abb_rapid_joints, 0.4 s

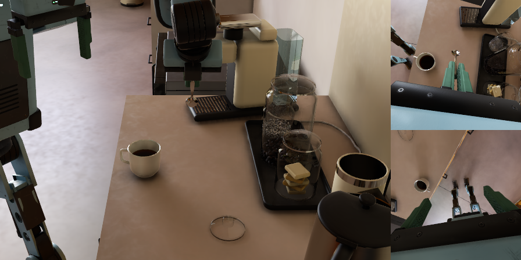R joints 118 7 -76 76 -75 110 -106, 432 5 366, 0 0 -100, 0 -100 0, 110. L joints 123 23 -122 68 112 -115 -12, 488 288 255, -40 43 -81, 73 69 1, 7. Torso joints 509. Camera 1152 -428 707, -58 64 -51, 73 68 2
T_ROB_R: MoveAbsJ [118.0,6.7,-75.6,76.2,-75.5,109.9,-105.7], vmax, fine, tool0;
T_ROB_R: g_MoveTo 110.0;
T_ROB_L: MoveAbsJ [123.5,22.7,-121.8,67.5,111.9,-114.6,-11.5], vmax, fine, tool0;
T_ROB_L: g_MoveTo 7.4;
Set_torso [508.8];

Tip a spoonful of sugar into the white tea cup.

T_ROB_L: MoveAbsJ [129.5,31.2,-125.3,85.3,98.3,-112.0,-28.8], vmax, fine, tool0;
T_ROB_L: g_MoveTo 0.0;
